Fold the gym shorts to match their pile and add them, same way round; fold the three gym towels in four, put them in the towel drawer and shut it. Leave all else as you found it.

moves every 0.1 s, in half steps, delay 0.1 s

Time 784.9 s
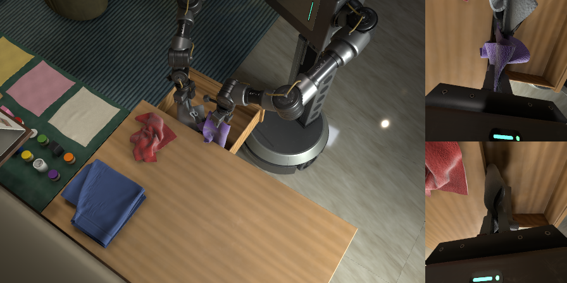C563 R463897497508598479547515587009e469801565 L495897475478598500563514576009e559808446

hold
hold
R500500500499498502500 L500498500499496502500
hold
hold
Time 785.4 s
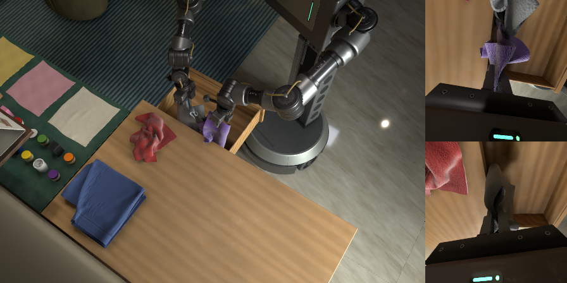C563 R463897497508598479546515587009e469801565 L495897475478597499562515577009e559808446

R500498500
R500498500500498500500
L500500500
hold
hold
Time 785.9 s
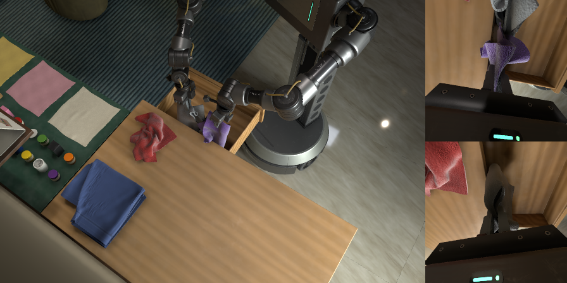C563 R462897497508598480546514588009e469801564 L495897475478597499562515577009e559808446

hold
hold
hold
hold
hold
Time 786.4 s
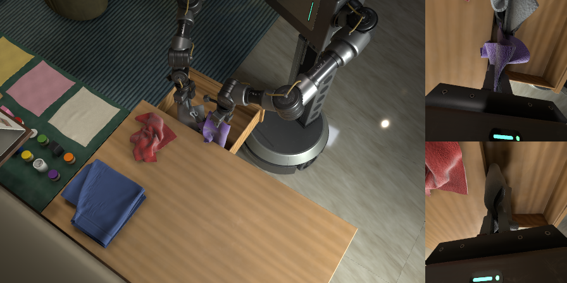C563 R463897497508598480546514588009e469801564 L495897475478597499562515577009e559808446

hold
hold
hold
hold
hold
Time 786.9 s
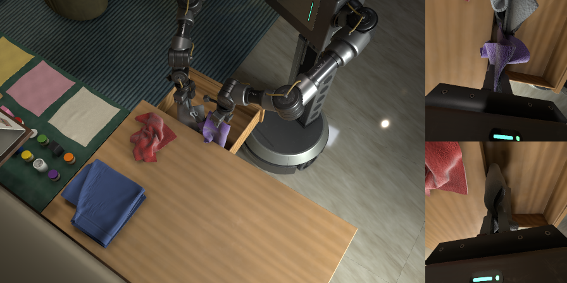C563 R463897497508598480546514588009e469801564 L495897475478597499562515577009e559808446

hold
hold
hold
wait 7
R505498507 L505498507
R510498516 L510498516
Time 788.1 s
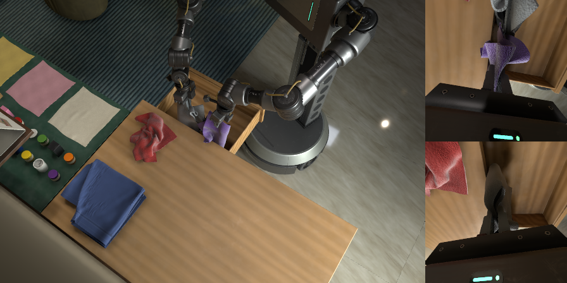C563 R463897497508598480546514588009e469801565 L495897475478597499562515577009e559808446

R516496525 L517496526
R520494533 L522496533
R524494537 L523494536
R523496536498498499500e480492535 L521496535
R519496528 L517496526
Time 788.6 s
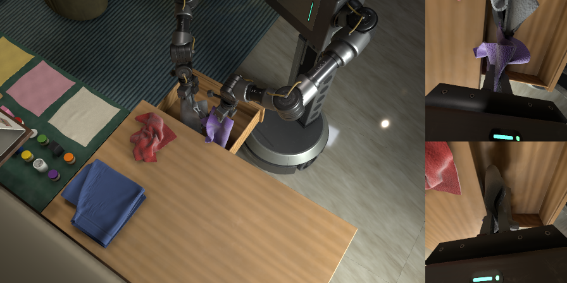C563 R468896504508598479546515588009e464800574 L500896483477597499562515577009e560809446

R512496520 L515498520
R508498509 L507498511
hold
hold
R500500500
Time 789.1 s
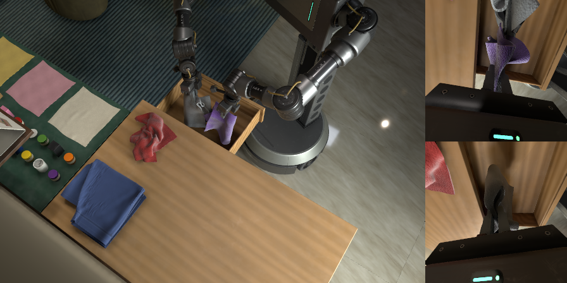C563 R470896507509597479546515588009e463800577 L502896486477597499562515577009e560810446

hold
hold
hold
L500500500
hold
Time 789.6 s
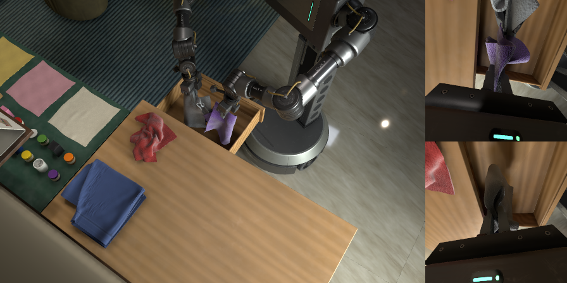C563 R470896508509597479546515588009e463800577 L502896486477597499562515577009e560810446

hold
hold
hold
hold
hold
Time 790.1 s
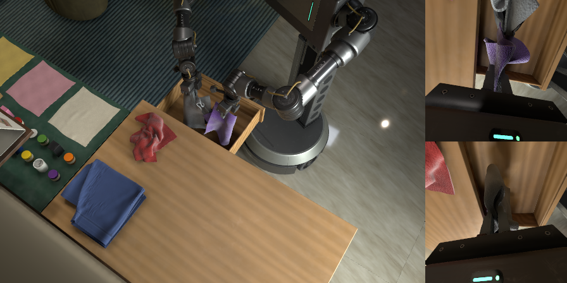C563 R470896508509597479546515588009e463800577 L502896486477597499562515577009e560810446

hold
hold
hold
hold
hold
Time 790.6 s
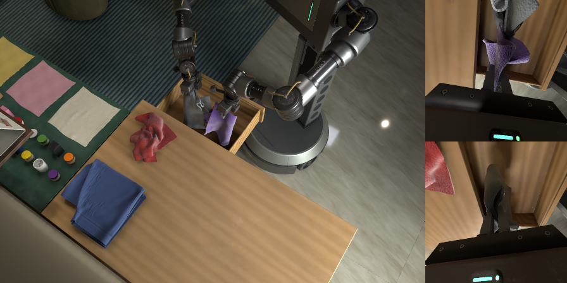C563 R470896507509597479546515588009e463800577 L502896486478597499562515577009e560810446

hold
hold
hold
hold
hold
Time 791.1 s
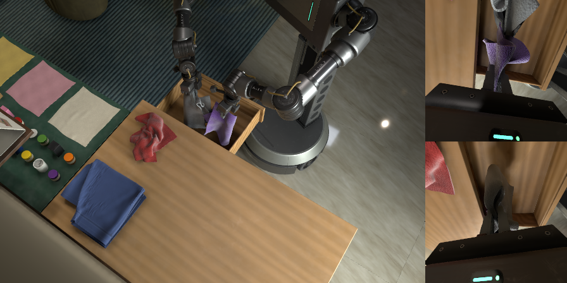C563 R470896507509597479546515588009e463800577 L502896486478597499562515577009e560810446

hold
hold
hold
hold
hold
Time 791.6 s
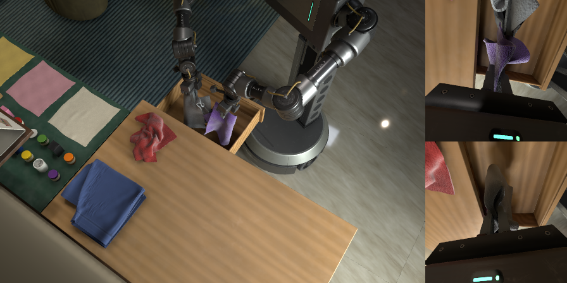C563 R470896507509597479546515588009e463800577 L502896486478597499562515577009e560810446

hold
hold
hold
hold
hold
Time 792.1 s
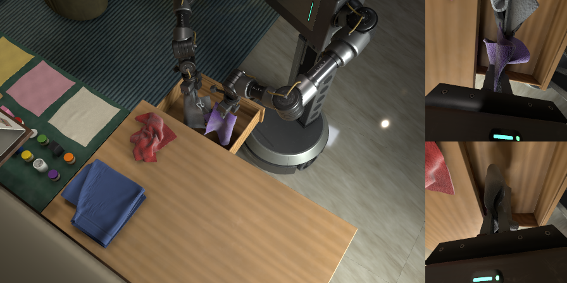C563 R470896507509597479546515588009e463800577 L502896486478597499562515577009e560810446

hold
hold
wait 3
R495500493499498502500 L493500492
R490500484498498503500 L488500483499498502500
R484500472 L482500471498498503500
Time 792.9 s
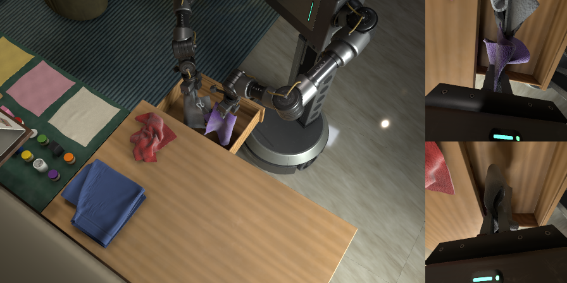C563 R469896507508597479546515588009e463800575 L502896485478597499562515577009e560810446

R477502464496500502500 L479502463495500503500
R474506456495500503500 L472506455495500503500
R470510454493500505500 L470510454493498505500
R477518461493498505500 L476518463493498505500
R485528478493498505500 L487528477
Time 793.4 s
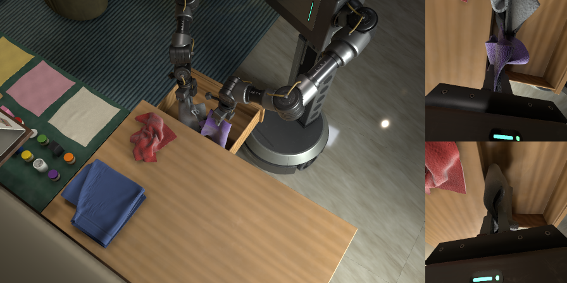C563 R462898496506597475545519587009e468802567 L494898474475597495562520576009e560810446

R497536498 L498536496
R509540515 L508540516
R519536530500500500500 L520536533
R526528541 L526528541
R531526545501500498500 L529526544502500501500
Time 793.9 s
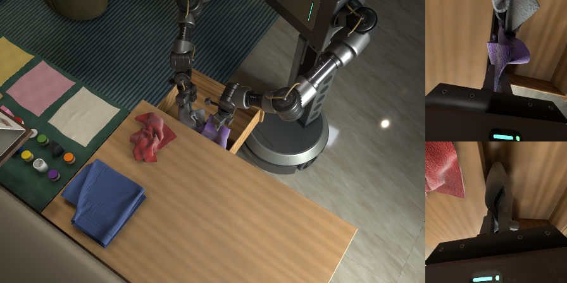C563 R464907499505597474545521587009e468809570 L496907477474597495561521576009e561816449

R528528545 L529528544503498500500
R526532541501498498500 L527532540502498497500
R524534537504498498500 L526536538502500497500
R524536537e499516514 L523536536503500500500
R524536537504500498500 L523536539503500500500
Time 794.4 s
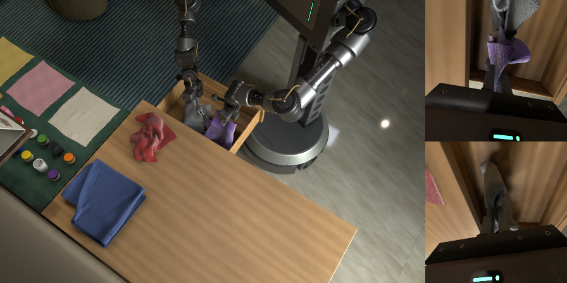C563 R472916511507597477545518587009e467814578 L504916489476597497562518577009e562824452

R526534535 L524534537504498498500e500522516
R524536537502498497500 L524536537504498498500
R523536539504498498500 L523534536504500498500
R524536537505500497500 L524536537504500498500
R526534535505500497500 L524534537504498498500
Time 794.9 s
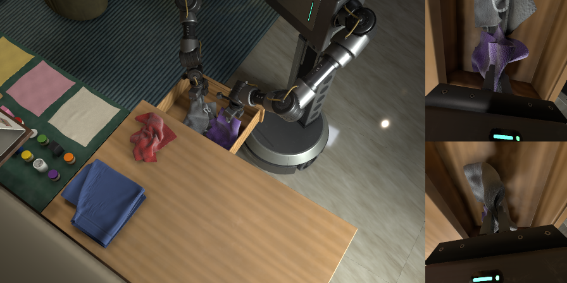C563 R477925519508598480546514588009e467819582 L510925498478598500562514577009e563830456

R524534537 L526536538505498497500
R524534537504498498500 L524534537
R525534540505498497500 L526534538505500497500
R528532542505500497500 L526530541
R528530545505500497500 L529530544505498497500
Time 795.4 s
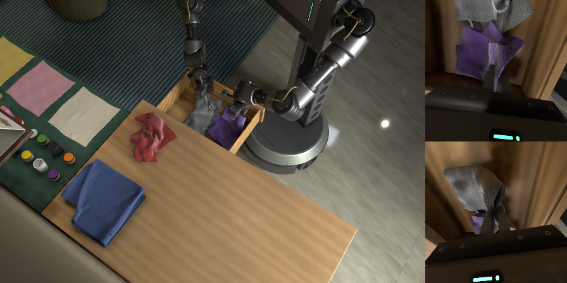C563 R484934529511598483546510588009e469826587 L516934507480598503563510577009e565838462

R526530541505500497500 L526530541507498498500
R520532536505498497500 L524532534505500497500e505518519
R512536527 L522536520504500498500
R501536518 L517536508
R497532513501500498500 L514534498
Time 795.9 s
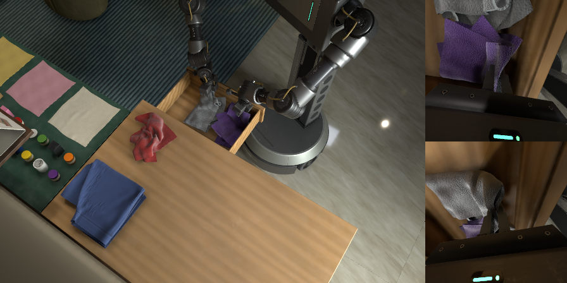C563 R489943538513598486546506589009e471831591 L522943515482598506563506578009e568844466

R494524508e507508495 L510524497
R496514505 L507512498
L503504500
hold
hold
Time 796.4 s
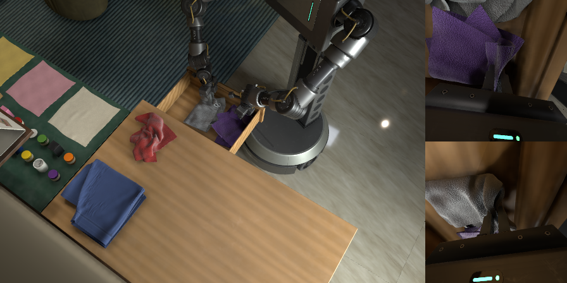C563 R488947539513598486546506589009e472833590 L524947515482598507563506578009e569845467

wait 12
R500490497 L497490498
R499476492 L492478497
R500460484 L486462492
R499452479 L483452489
R493444474500500500500 L479444481e482464478
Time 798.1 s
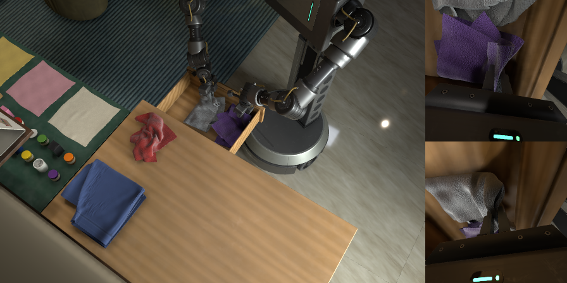C563 R487940537513598486546506588009e469828590 L522940514482598507563506578009e568842464

R486440469499500502500 L477440477497500500500
R483440466499500502500 L477440471
R479442465496500502500 L476442469496498502500
R477442461496498502500 L474442462496498502500
R475444460496498502500 L474444462496500502500
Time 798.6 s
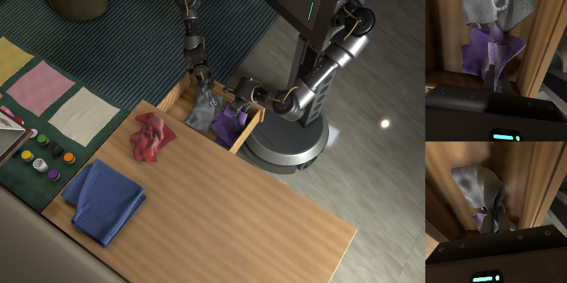C563 R482924528511598483546510588009e465819588 L515925506480598503562510577009e564832457

R478444460495500503500e488460483 L474444462496500502500
R477442461495500503500 L474442462495498503500
R479440463495500503500 L477440464495498503500
R480438464495500503500 L479440465e489454479
R485438468 L482438468496500502500e489452479
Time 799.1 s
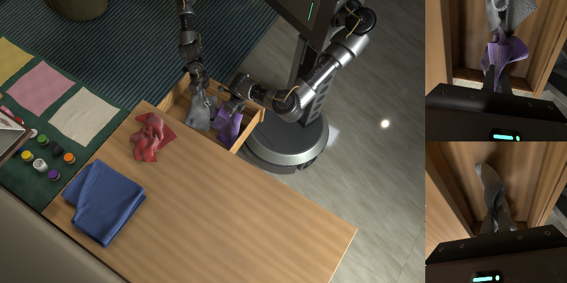C563 R477909518508597479546515587009e462809584 L509910496478597500562514577009e561822451

R486436466495498503500 L482436468495500503500e492454478
R486438466495498503500 L486438469495498503500e496458479
R488436467495500503500 L488436467496498502500e498458480
R488434467495500503500 L488436467496498502500e496448479
R486434469495500503500 L488436467495500503500e491432480
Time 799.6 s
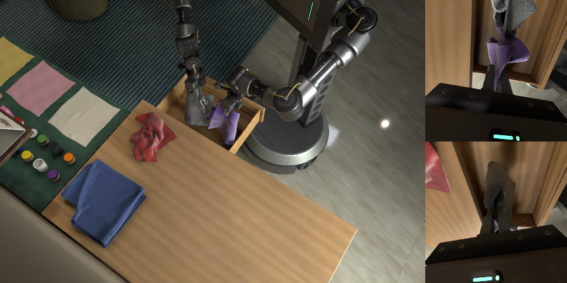C563 R473893509506597475546519587009e461799581 L505893488476597496562518577009e560810446

R486436469495500503500 L488436467495500503500e492430481
R488436470495498503500 L488434467495498503500e494430485
R489434469493498505500 L489434469493498505500e494426488
R488434467492500507500 L488434470493500505500e497428488
R489434469491500505500 L488434470491500505500e497428490
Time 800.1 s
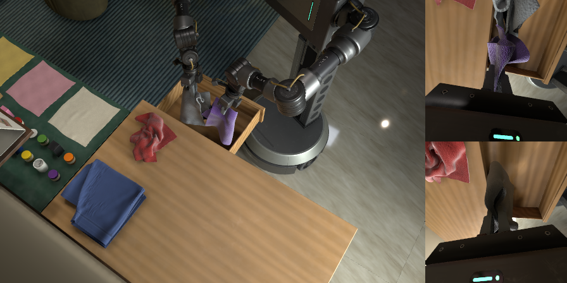C563 R470876501503596471545525586009e460789578 L502876480472596492561524576009e559791442

R488436470492500504500 L486436469491500505500e498430496
R490438471492500504500 L488440473492500504500
R491448475495500503500 L491448475493500505500
R492456481495500503500 L493456479493500505500e505460497
R494470485 L497468485e503464500
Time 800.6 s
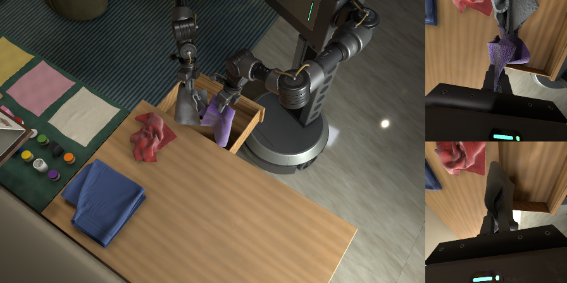C563 R467861494500594466544531584009e461780577 L499861472469594486560531574009e560777440

R496484492498500503500 L498482493
R498494499
hold
hold
L500500500498500503500
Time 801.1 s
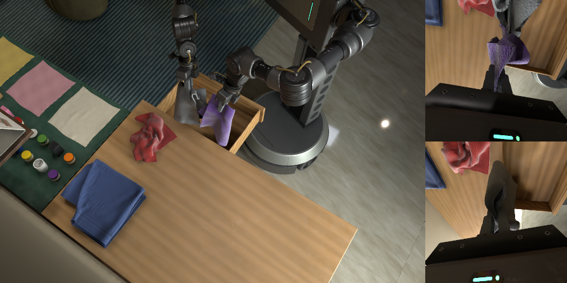C563 R466859494499594466544531584009e461779576 L499860472469594486560531574009e560774440

hold
B501500505
B503500517
B505500533
R502500494 L502500494500498500500 B507500547
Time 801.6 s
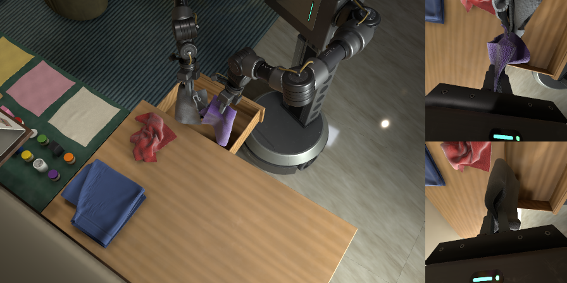C563 R469859487501594465540532586009e460779569 L503860467469594484557532576009e565775438

R505500491 B509501559
B511501567
L503500497 B512501571
R501498502500496500500 B512501572
L501498502 B511501569
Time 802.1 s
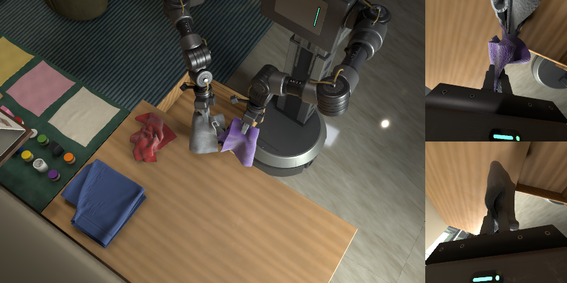C563 R490860452509594467517532593009e461779530 L528860441474594477536532588009e595774429

L501498502 B510501562
B508501552
B506500540
L497498504 B504500526
R495498504 L495498504500498500500 B502500512
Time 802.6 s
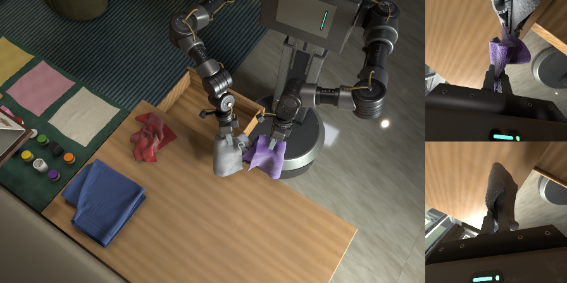C563 R510860432515594469500531595009e467779503 L549860427478594473520532593009e617774427

R494500505 L494498505
hold
R499500503500500500500
hold
hold
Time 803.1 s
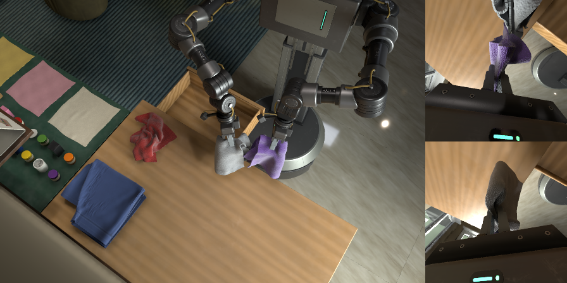C563 R510860432516594469500531595009e467779503 L549860428479594472519532593009e617774428

hold
hold
hold
hold
hold
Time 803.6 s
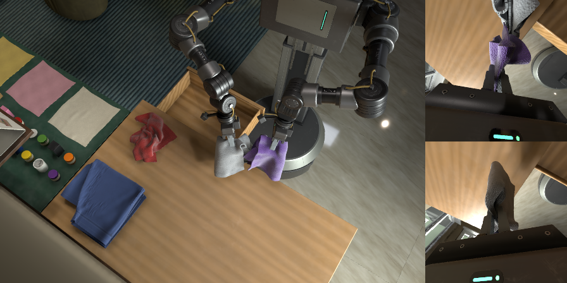C563 R510860432515594469500531595009e467779503 L549860428479594472519532593009e617774428

hold
hold
hold
hold
hold
